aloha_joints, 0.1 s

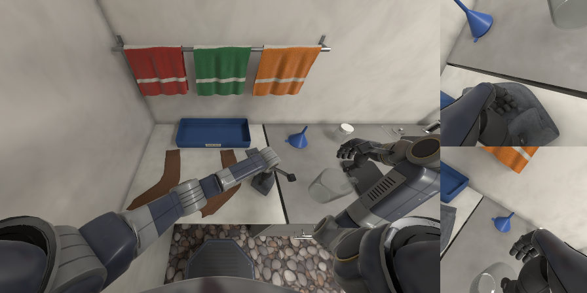R joints 56 33 -8 118 28 -115 -16, 379 -431 551, 0 0 -100, 98 -21 0, 41, tips 15 19 124, 21 75 126, 4 75 126, -13 75 122, -28 78 109. L joints -35 48 -38 45 19 -69 23, 427 -215 310, -22 20 -96, -73 61 30, 46, tips 15 -16 124, 21 -77 125, 4 -77 125, -12 -78 122, -28 -80 109. Torso joints 753. Base. Head 0 52. Camera 109 -3 985, 62 0 -79, 0 -100 0
[-0.618, 0.842, -0.662, 0.790, 0.337, -1.200, 0.400, 0.48, 0.015, -0.016, 0.124, 0.021, -0.077, 0.125, 0.004, -0.077, 0.125, -0.012, -0.078, 0.122, -0.028, -0.080, 0.109, 0.973, 0.576, -0.136, 2.054, 0.486, -2.012, -0.279, 0.43, 0.015, 0.019, 0.124, 0.021, 0.075, 0.126, 0.004, 0.075, 0.126, -0.013, 0.075, 0.122, -0.028, 0.078, 0.109, 0.753, 0.000, 0.000, 0.000, 0.001, 0.906]

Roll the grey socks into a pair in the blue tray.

[-0.596, 0.808, -0.686, 0.844, 0.291, -1.156, 0.458, 0.48, 0.015, -0.016, 0.124, 0.021, -0.077, 0.125, 0.004, -0.077, 0.125, -0.012, -0.077, 0.121, -0.027, -0.079, 0.109, 0.973, 0.575, -0.136, 2.054, 0.486, -2.012, -0.280, 0.43, 0.015, 0.020, 0.124, 0.021, 0.076, 0.126, 0.004, 0.075, 0.126, -0.013, 0.075, 0.122, -0.028, 0.078, 0.109, 0.753, 0.000, 0.000, 0.000, 0.001, 0.906]
